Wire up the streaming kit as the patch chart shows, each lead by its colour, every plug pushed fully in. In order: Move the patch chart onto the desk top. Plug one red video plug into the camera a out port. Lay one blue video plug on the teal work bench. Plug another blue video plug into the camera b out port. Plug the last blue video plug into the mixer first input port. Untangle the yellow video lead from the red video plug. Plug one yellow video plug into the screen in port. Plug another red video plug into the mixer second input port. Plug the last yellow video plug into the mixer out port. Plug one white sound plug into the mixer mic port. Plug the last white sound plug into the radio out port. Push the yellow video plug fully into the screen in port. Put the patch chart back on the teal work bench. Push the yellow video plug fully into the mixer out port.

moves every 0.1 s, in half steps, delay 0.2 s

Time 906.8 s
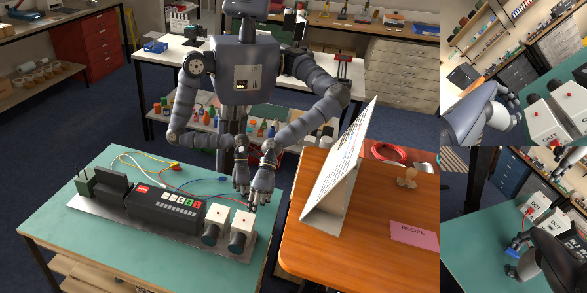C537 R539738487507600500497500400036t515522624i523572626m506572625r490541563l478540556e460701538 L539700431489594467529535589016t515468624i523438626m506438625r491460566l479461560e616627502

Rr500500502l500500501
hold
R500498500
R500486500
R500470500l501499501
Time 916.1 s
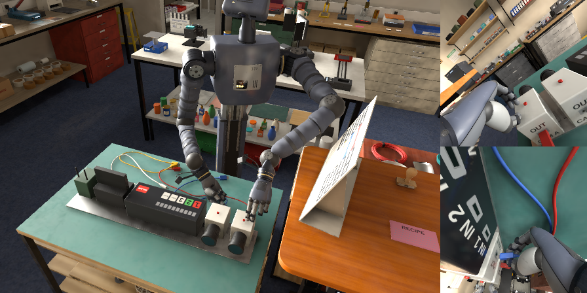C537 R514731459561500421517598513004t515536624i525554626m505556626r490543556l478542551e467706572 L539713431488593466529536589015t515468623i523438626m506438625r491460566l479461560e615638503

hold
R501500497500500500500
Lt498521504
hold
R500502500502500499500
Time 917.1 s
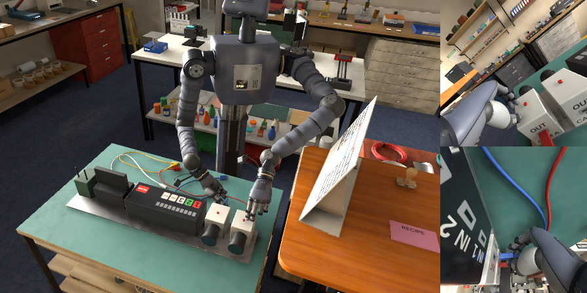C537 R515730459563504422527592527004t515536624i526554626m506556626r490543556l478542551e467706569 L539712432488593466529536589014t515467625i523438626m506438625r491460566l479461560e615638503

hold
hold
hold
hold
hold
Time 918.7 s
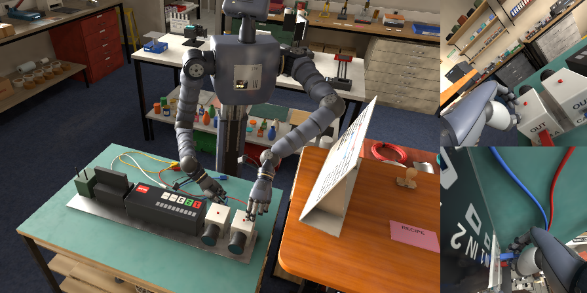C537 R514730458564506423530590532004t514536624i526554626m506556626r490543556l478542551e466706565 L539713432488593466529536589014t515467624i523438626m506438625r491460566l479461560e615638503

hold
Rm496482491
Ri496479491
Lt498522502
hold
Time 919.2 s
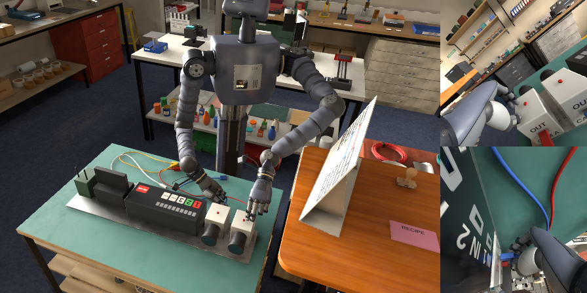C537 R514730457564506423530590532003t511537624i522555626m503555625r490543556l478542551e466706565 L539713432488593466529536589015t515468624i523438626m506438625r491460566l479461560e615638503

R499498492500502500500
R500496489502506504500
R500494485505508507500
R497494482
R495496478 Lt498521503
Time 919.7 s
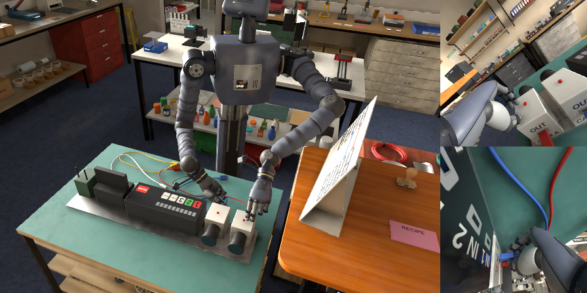C537 R514730457563507422530590532003t512538624i524555627m505556626r490543556l478542551e466706565 L539713432488593466529536589015t515468624i523438626m506438625r491460566l479461560e615638503

R493496477
R492496475
R492496475
R491494473
R492494469
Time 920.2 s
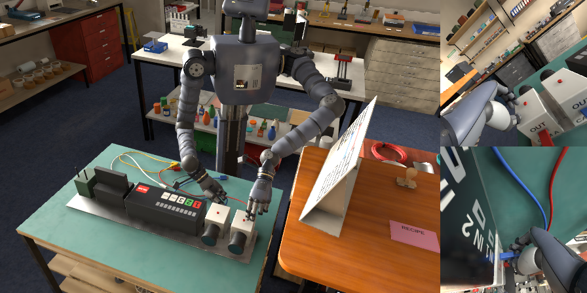C537 R514730456561510422529590534002t512538624i524555627m505556626r490543556l478542551e467707563 L539712432488593466529536589015t515468624i523438626m506438625r491460566l479461560e615638503

R490494465
R489494461
R500506494500500500500 L499506492502500499500
Lt499520502
hold
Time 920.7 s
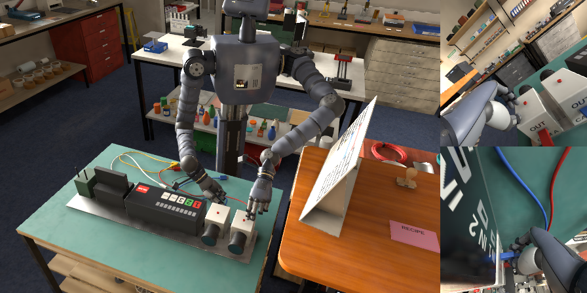C537 R514730456563511423528589535002t512539623i524556627m505557626r490543556l478542551e466706561 L539712432488593466529536589016t515469624i523438626m506438625r491460566l479461560e615638503

R499500492500502500500m500481490 Lt500510500
Lt500508500
Lt500507500
L502514499500500500500t500506501
Ri495480491 Lt500510500i500495500m500495500
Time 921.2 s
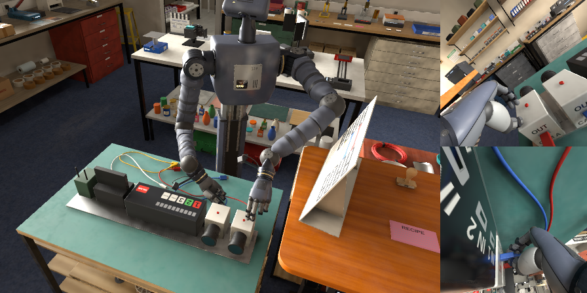C537 R514730456562511423528589536002t511538624i524554627m504555626r490543556l478542551e466706562 L539711431488593466529536589023t514476625i523438626m506438625r491460566l479461560e615637503

Rt507524490i497486494m501486493r500499502l500499501 Lt500515500i500490500m500490500
Rt505505497i499501498m502500497r500498506l501498505
Rt504490500i498512499m502511499 L500512500t500516500
Rt504487501i500514500m503513500r500499507l501499507
Rt504485502i500514500m502513501 Li500499500
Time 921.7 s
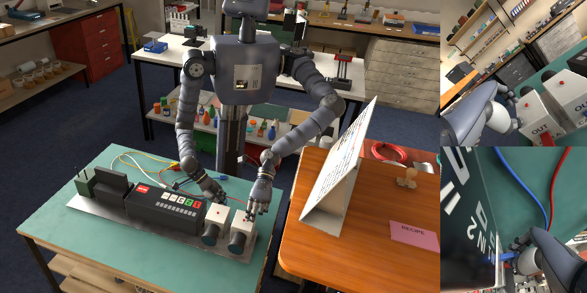C537 R514730456562511423528589536002t511538624i525555626m503556625r490542558l478541552e466706562 L539712431488593466529536589033t515477624i523430626m506430625r491460566l479461560e615638503

Rt501492501i499507500m502510501r500499504l500500504
Rt500498500i499501499m501502500r500500502
Rt499501500r500500501
Rm499497500
R500500500 L502510504
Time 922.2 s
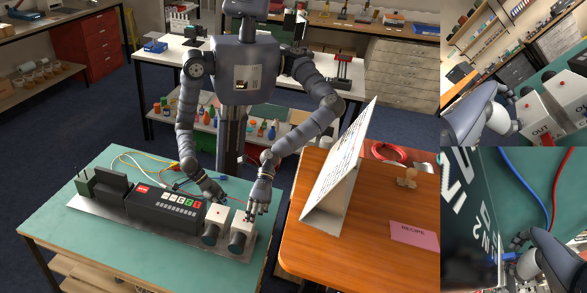C537 R514730455562511422528589535032t516524625i524570626m507571625r490540565l479539559e466706562 L539711431488593466529536589037t515479624i523428626m506428625r491460566l479461560e615637503

R491498510 L502494504
R482494525 L502474504
R481490532 L501450502t500506501e507460497
R481484534 L500432500t500492500e507444497
R487472536 L500440500t500488500e509450501
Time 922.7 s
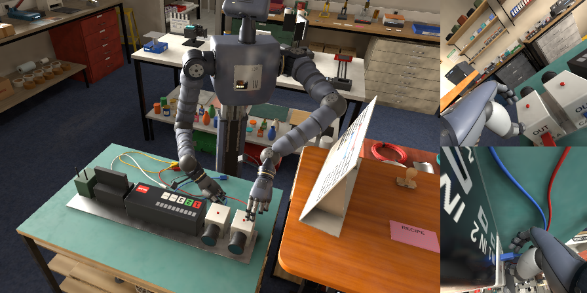C537 R512730457562511422528589536029t515525625i524569625m506569625r490540566l479539560e465706564 L539709431488594467529535589048t515490625i523428626m506428625r491460566l479461560e616636503

R493458535 L500454500t500489499
R498450538 L500476500
R501446539
R500452532 Lt500499500
R501464523
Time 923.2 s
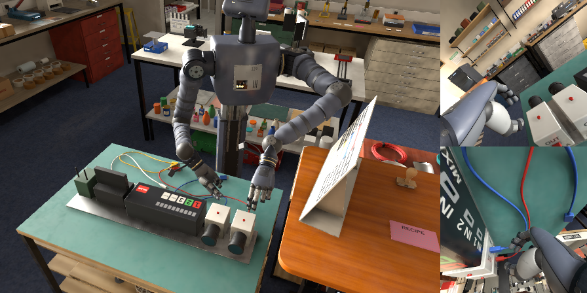C537 R509720467562511422528589535029t515525625i524569625m506569625r490540566l479539560e462705573 L539696431488593466529536589037t515480624i523428626m506428625r491460566l479461560e617625503

R501482513 L500500500
R502494504
hold
hold
hold
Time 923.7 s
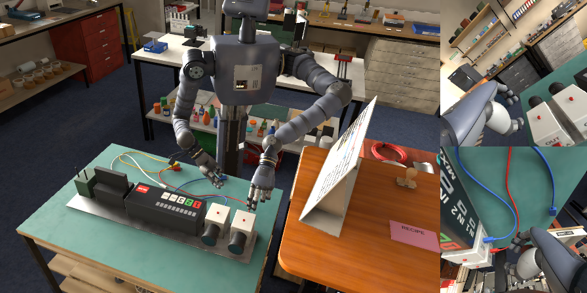C537 R509712473562511422528589535029t515525625i524569625m506569625r490540566l479539560e461704576 L539696431488593466529535589036t515479624i523428626m506428625r491460566l479461560e617625503

hold
hold
R499498503
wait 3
E507501
E530502
E561504
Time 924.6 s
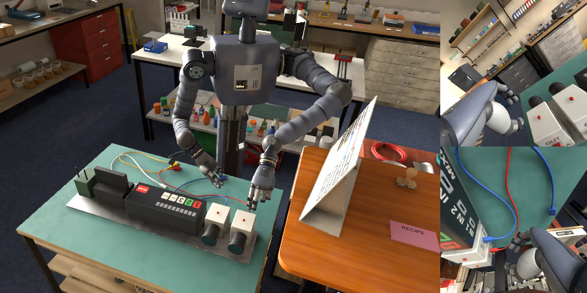C537 R509712473562511422528589535029t515525625i524569625m506569625r490540566l479539560e461704577 L539696431488593466529536589036t515479624i523428626m506428625r491460566l479461560e617625503

E588506
E598507
E587506
E557504
hold
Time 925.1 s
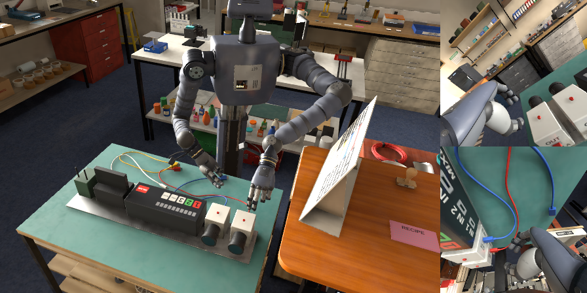C537 R509712473562511422528589535029t515525625i524569625m506569625r490540566l479539560e461704577 L539696431488593466529536589036t515479624i523428626m506428625r491460566l479461560e617625503

hold
hold
hold
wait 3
B500500494
B500500483
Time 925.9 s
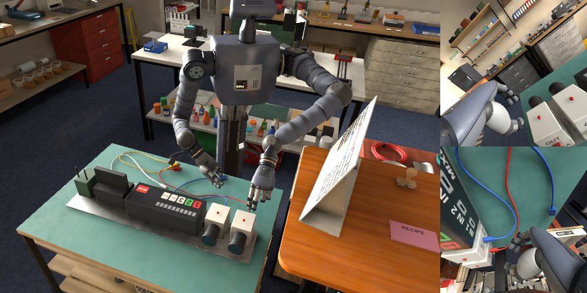C537 R509712473562511422528589535029t515525625i524569625m506569625r490540566l479539560e461704577 L539696431488593466529536589036t515479624i523428626m506428625r491460566l479461560e617625503

B500500469
R496500500 L496500502 B500500457
B500500447
L496500500 B500500438
L498500500 B500500432
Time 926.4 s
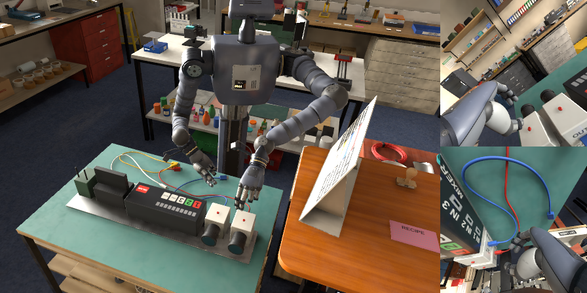C537 R499712476555511417531589533029t515525625i524569625m506569625r490540566l479539560e460704583 L526696431485593468536536586036t515479624i523428626m506428625r491460566l479461560e610625496

R498500502 B500500428
B500500426
B500500426
B500500430
R502500499 B500500436
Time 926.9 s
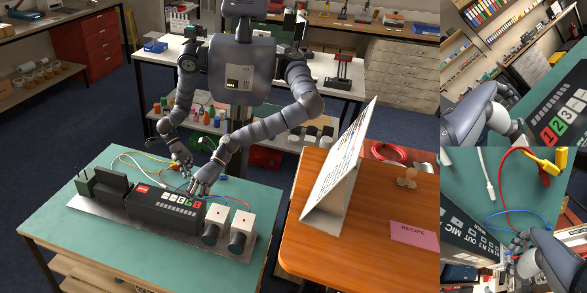C537 R470712488532511406539589524029t515525625i524569625m506569625r490540566l479539560e460704602 L485696439478594472557535574036t515479624i523428626m506428625r491460566l479461560e582625479

B499500443
B499500453
B500500464
R502500499 B500500476
L503500496 B500500489
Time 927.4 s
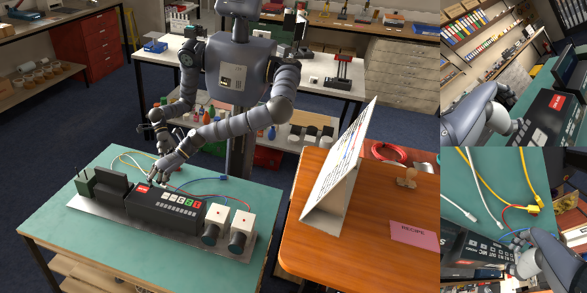C537 R449712506509511401543589514029t515525625i524569625m506569625r490540566l479539560e466704619 L451696455472594478573535558036t515479624i523428626m506428625r491460566l479461560e555625471

R503500496 L505500497
hold
hold
hold
hold
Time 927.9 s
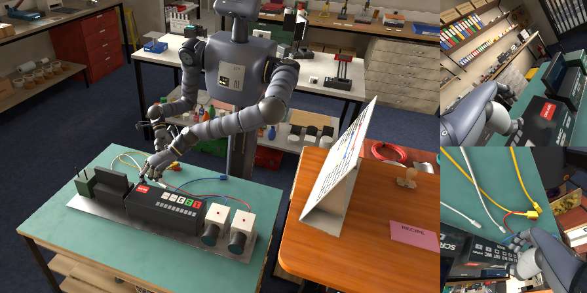C537 R445712509505511401544589512029t515525625i524569625m506569625r490540566l479539560e467704622 L445696458471593480576536555036t515479624i523428626m506428625r491460566l479461560e550625470

L507502510498510501500t500503500i500497500m500497500
L519506519498520501500
L531510529497530504500
L536512537496540505500
L539516543496544505500
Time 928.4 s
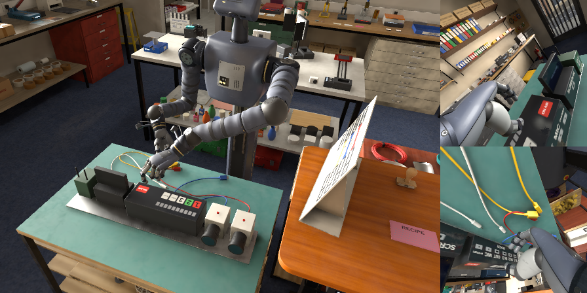C537 R445712509505511401544589512029t515525625i524569625m506569625r490540566l479539560e467704622 L447696460469593481579536549040t515481624i523426626m506426625r491460566l479461560e554625469

L542516545495548503500
L542516545495550503500
L544518544496548502500
L547518545497548499500
L548518542496548497500
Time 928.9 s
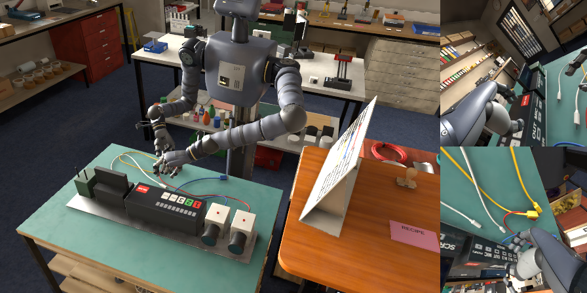C537 R445712509505511401544589512029t515525625i524569625m506569625r490540566l479539560e467704622 L457700471461591490590540515042t515482624i523425626m506425625r491460566l479461560e570630466

L548518542494548497500
L549518544495548496500
L550518543494548494500
L552520542493548490500e497484499
L554520541493548488500
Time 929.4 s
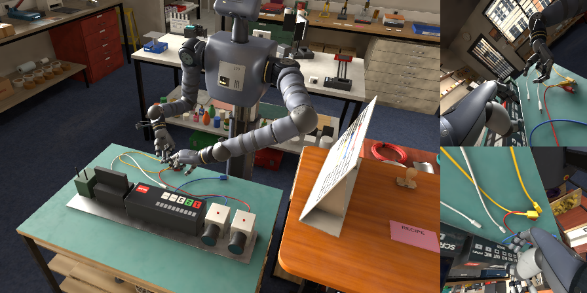C537 R445712509505511401544589512029t515525625i524569625m506569625r490540566l479539560e467704622 L471705485461592505586538467042t515482624i523425626m506425625r491460566l479461560e578630466

L554518541493548488500
L553518540491546487500
L555520539490546485500
L556520536491546482500
L556520536491544482500
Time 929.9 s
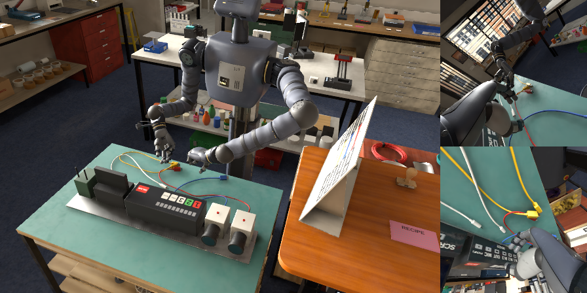C537 R445712509505511401544589512029t515525625i524569625m506569625r490540566l479539560e467705622 L486710495473595513568528432042t515482624i523425626m506425625r491460566l479461560e576625466

L557520535488544482500e470480503
L559522534488544482500e476492502
L558524532488542482500e476502502
L553530531488538482500e476514502
L537540523491528487500e482534501
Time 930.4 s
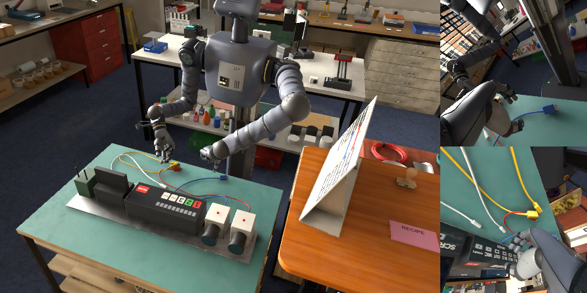C537 R445712509505511401544589512029t515525625i524569625m506569625r490540566l479539560e467704622 L502716505493599509536511407042t515482624i523425626m506425625r491460566l479461560e568619466

Re498498501 L524550515494518492500e493550499
L513550507e498552501
L505542502499502498500e505548502
L501522502e505530502
hold
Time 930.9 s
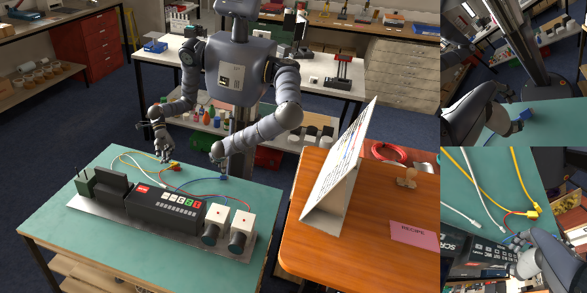C537 R445712509505511401544589512029t515525625i524569625m506569625r490540566l479539560e467704622 L514729511507600500510500401042t515482624i523425626m506425625r491460566l479461560e565629467

hold
L500500500
L500502500
L500516500e505522502
L498530501e505540504
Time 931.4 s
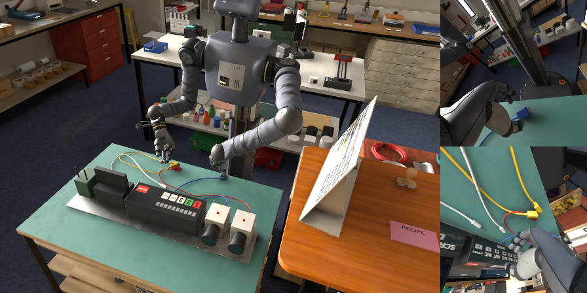C537 R445712509505511401544589512029t515525625i524569625m506569625r490540566l479539560e467704622 L514732511507600500510500401042t515482624i523425626m506425625r491460566l479461560e566633467

L498534501e503538505
L500530500e496524505
L500516500e495512503
L500504500
hold
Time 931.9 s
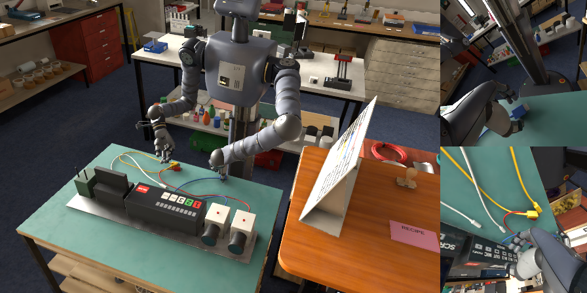C537 R445712509505511401544589512029t515525625i524569625m506569625r490540566l479539560e467704622 L514739511507600500510500401042t515482624i523425626m506425625r491460566l479461560e566640468

Lm500499501
R502500499 Lt500495500i500505500m500503501
R508498494496494502500 Lt500494500i500506500m500504501
R516496487491486505500 Li500506500
R521494480489478508500 Lt500495500i500506500m500505500
R527492474485474510500 Lt500496500i500506500m500506500
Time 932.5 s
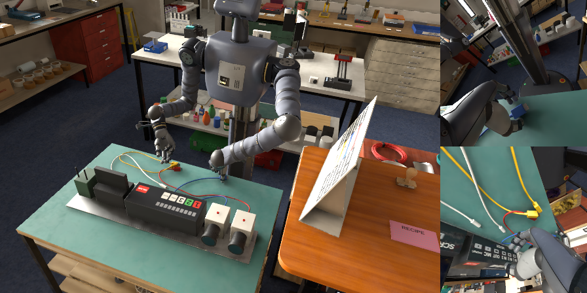C537 R446712509507510401543589512029t515525625i524569625m506569625r490540566l479539560e467704622 L514739512507600501510500400036t515478624i523428626m506426625r491460566l479461560e566640468

R531492472483470511500 Lt500496500i500506500
R532490471483468511500 Lt500496500i500506500m500505500
R531492472486470512500 Lt500495500i500506500m500505500
R533492473487470514500 Lt500501500i500501499m500505500
R534494475488470516500 Lm500505500
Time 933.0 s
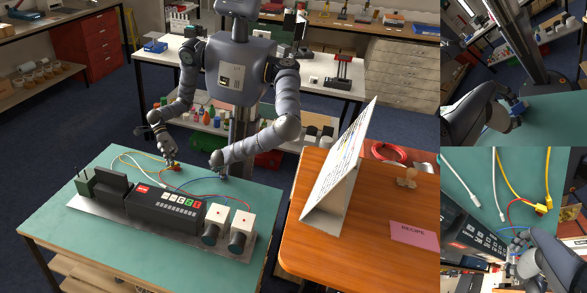C537 R454710503528499404533594509029t515525625i524569625m506569625r490540566l479539560e461704618 L514739512507600501510500400025t515473625i524436626m506432625r491460566l479461560e566640468

R534496475491470516500 Lm500505500
R534498475492468518500
R534498475493470520500 L502498499i500499500m500504500
R533500478496472522500 L500480500m500504500
R533504478500474525500 L499458498500502500500m500505500
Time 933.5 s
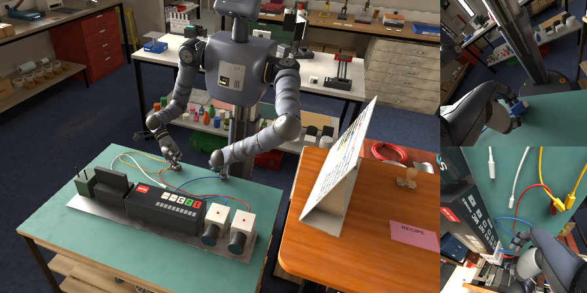C537 R465708496558495419515599505029t515525625i524569625m506569625r490540566l479539560e453704609 L514739512507600501510500401021t515474625i524437625m506439625r491460566l479461560e566640468

R529506478503478526500 L497444490500508500500m500505500
R525514480503480526500 L492442481500516500500m500505500
R521532484502486521500 L484456466502528499500m500505500
R512546489503492514500 L477472453501540497500t500492499i500502500m500502499
R506548494501496506500 L478484455499548498500t501481495i499508498m499505496r499500498l500500498
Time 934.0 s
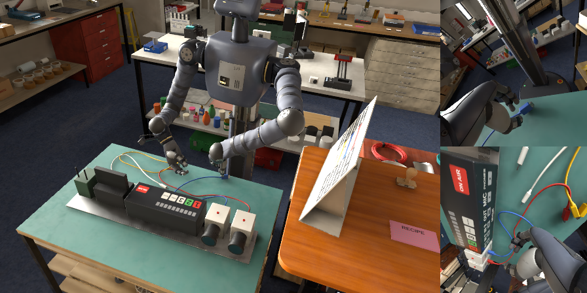C537 R474710490575511434490599505029t515525625i524569625m506569625r490540566l479539560e447703597 L513728509506600500504500400018t515474625i524436625m506446625r491460566l479461560e567633467

R502542499 L481488460500550500500t500494500i500504500m500501500r499500500l501500500
R501526502 L484490466500548500500t500498501i500503501l500500501
L487490468500548500500t499502502i501501501r500500501l500500501
R500500500501500502500 L488492470500548500500t500498501i500504501e464508510
L487492471499548498500t500495500i500506500e472514511
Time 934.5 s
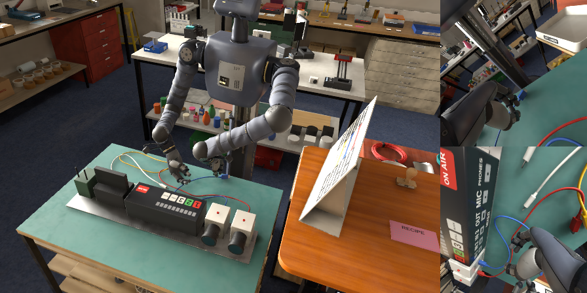C537 R476721489577516438484599505029t515525625i524569625m506569625r490540566l479539560e448703597 L508723498506600498465500406002t515463623i523441625m506450624r490460565l479461559e556632469

L488492473497550499500t500495500i500506500e472518511
L489492474498550501500t500495500i500506499e473512510
L489494476500548500500t500495498m500503499
L489494476499548498500t502485494i498508497m499507496r500499498l501500498
L489494476497548499500t503476489i496512495m498512494r500500497l501500497
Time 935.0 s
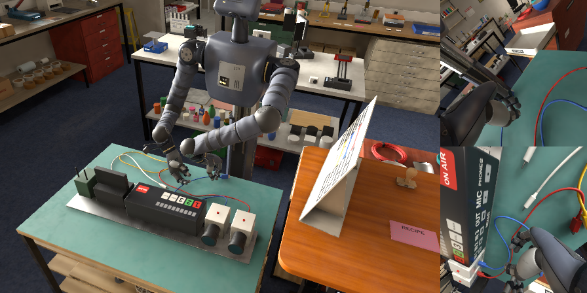C537 R476722488576517438483598506029t515525625i524569625m506569625r490540566l479539560e448703596 L504720489504600495423500436000t515460625i524448626m507449625r490460566l478461560e548635471

L489492476498548501500t502484494i498508497m499508496r500500497
L492492477500548500500t501494498i499503499m501503499r500500497l501499497
L492494477500548500500t501501500i500502499m503498501r500500497
L490494478500548500500i499501500m500498501r500500497l500500498
L490494478500548500500r500499498l500500498
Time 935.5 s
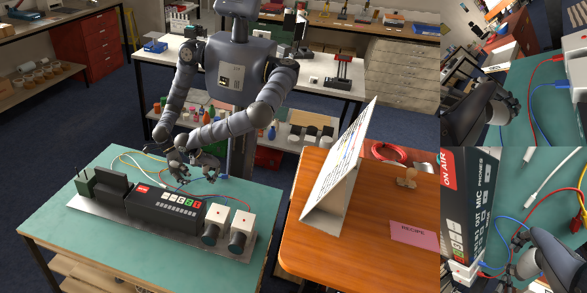C537 R476721489576517438483598506029t515525625i524569625m506569625r490540566l479539560e448703596 L501718483502600493403500477000t516455623i524449625m505453624r490460563l479461557e541632474

L490498478499542498500i500502499l500499499
L492504477498534501500l500499500
L491514475498524501500
L492522472500514500500e501518502
L489528472500508500500e499534503
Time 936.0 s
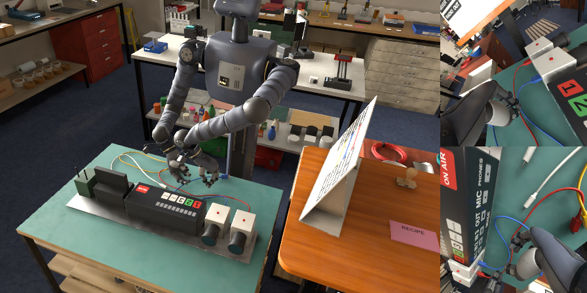C537 R476721489576517438483598506029t515525625i524569625m506569625r490540566l479539560e448703596 L499718477499600493401500516000t516457623i524449626m505451625r490459560l479460554e539628475

L490532469r500500501e496538505
L491534471
R500498500 L490528473
L494516485
L500504496
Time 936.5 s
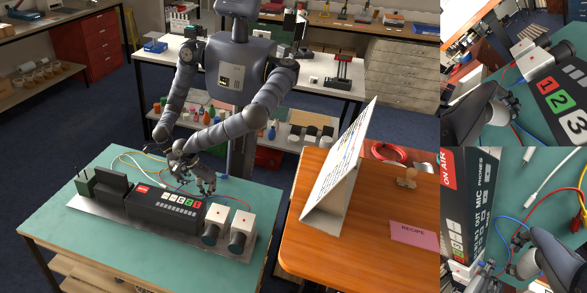C537 R476721488576517438483598506029t515525625i524569625m506569625r490540566l479539560e448703596 L496726468499600494403500526000t516457623i525449625m505451625r490459560l478459554e538636476

hold
hold
R512494496494494506500 L502478504
R520490494488490511500 L503454505500502500500t499502500i500499500m500497500r500500501l500501501
R514492497491494509500 L505436504t499508501i500493501m501491501r500501503l500500502
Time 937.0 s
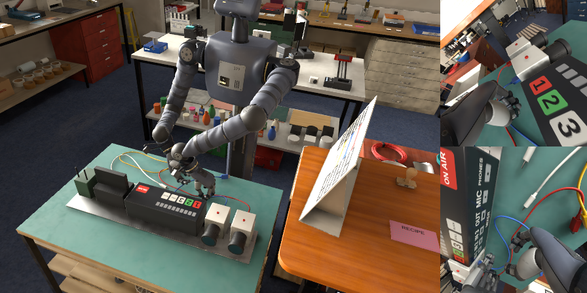C537 R476721489576517438483598506029t515525625i524569625m506569625r490540566l479539560e448703596 L495728466498600493403500526000t516457623i525449625m505451625r490459561l478459555e537637477

R506496499 L507428505499506498500t499511501i499492500m501488501r500502504l500500503
L512436493496514497500t499510501i499491500m501489500
L516454480496522497500m500494500r500500502
L522470470495528496500l500500501
R504498498499498503500 L526480463493532495500r500499501
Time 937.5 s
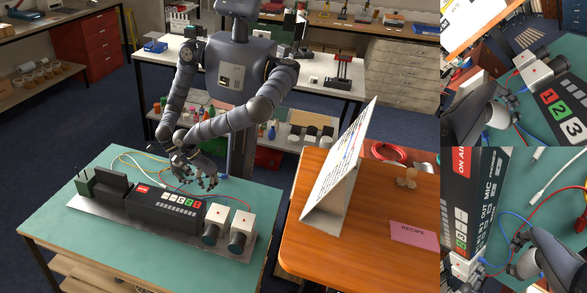C537 R479720488578518440477597499029t515525625i524569625m506569625r490540566l479539560e448703596 L497712467498600492405501532011t515466624i524441625m506440625r490461564l478460557e541626474

R520490494489490513500 L525484462493534495500
R537478489478482523500 L523484463494534492500l500501501e531484490
R547472486473478530500 L524484464494532492500e539492488
R551472484471476531500 L525484466492532493500e534486491
R552474488471476531500 L524484469491534491500l501500501e527480495
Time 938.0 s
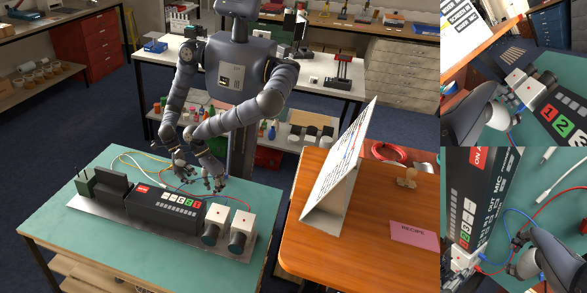C537 R483718487581520445469594489029t515525625i524569625m506569625r490540566l479539560e448703594 L503705457500599486419508558016t515469624i524438625m506438625r490460566l478460558e549618471

R550476491470474532500 L522484473493534490500
R546478496470474532500 L520482473493532490500
R546480501470474529500 L519482476492532489500
R546484505470472529500 L520484478492532489500e532486496
R543488509470472529500 L520484478492532489500e542498493
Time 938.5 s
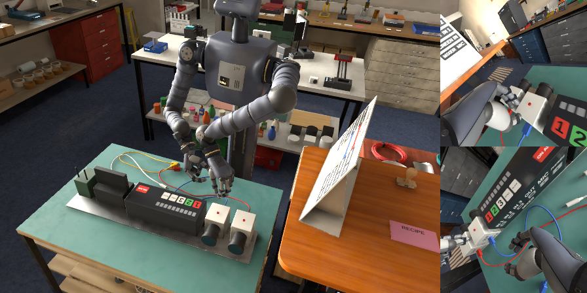C537 R496712484584531456450576458029t515525625i524569625m506569625r490540566l479539560e448703590 L509701449503598480440518578016t515469624i524438625m506438625r490460566l479461560e558613469

R541490512472472529500 L521484480492532489500e546502493
R539494518472470529500 L520488482492530489500e545504494
R535498522471468527500 L515500485493526490500e528508497
R531500524471468527500 L510514490494520492500
R524504528474468528500 L506528494497510495500
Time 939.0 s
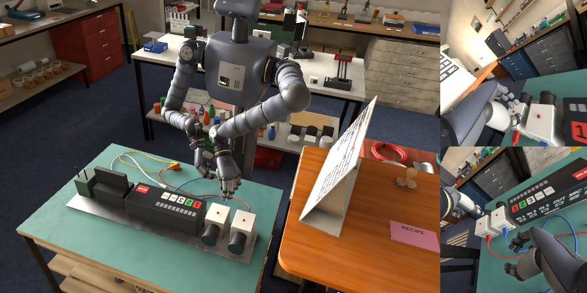C537 R509709487583547470449541425029t515525625i524569625m506569625r490540566l479539560e446702589 L515696442506595470472531591016t515469624i524438625m506438625r490460566l479460560e569611467

R521508532477466528500 L501534497499504498500
R514512535478464527500 L499520498
R511514537480464527500 L500506500
R505518543480464527500
R501522545483462527500e447468494
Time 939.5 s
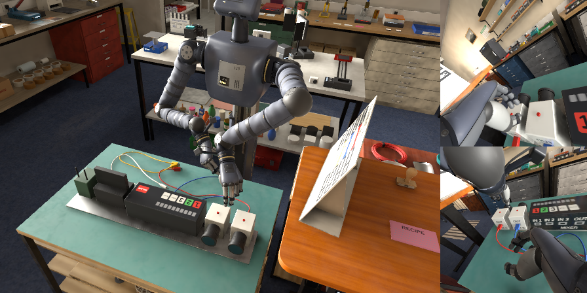C537 R515711496576563483471509405029t515525625i524569625m506569625r490540566l479539560e437698590 L517702440507594466482534592016t515469624i524438625m506438625r490460566l479460560e569614467

R499526544483462527500e450466491
R498530542485466526500
R499542532490474519500
R501554522493482513500
R499552512
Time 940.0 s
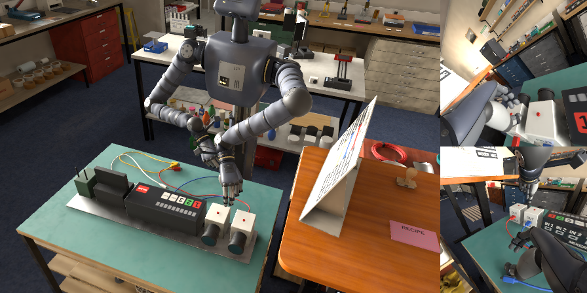C537 R515718508560579494505489401029t515525625i524569625m506569625r490540566l479539560e425690589 L517702440507594466482534592016t515469624i524438625m506438625r490460566l479460560e569615467

R500544504499498503500
R500526500
hold
hold
hold
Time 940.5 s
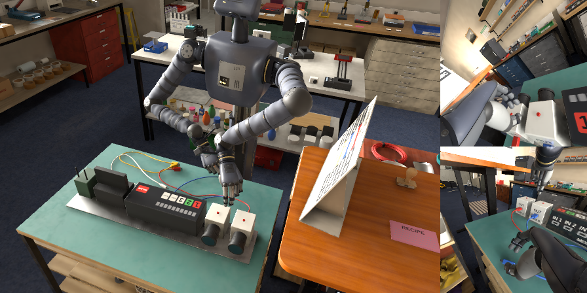C537 R515730511556583497514486402029t515525625i524569625m506569625r490540566l479539560e425690591 L517702440507594466482534592016t515469624i524438625m506438625r490460566l479460560e569615467

hold
R501516502
R501532502500498500500
R500534500
R500528500
R501516502
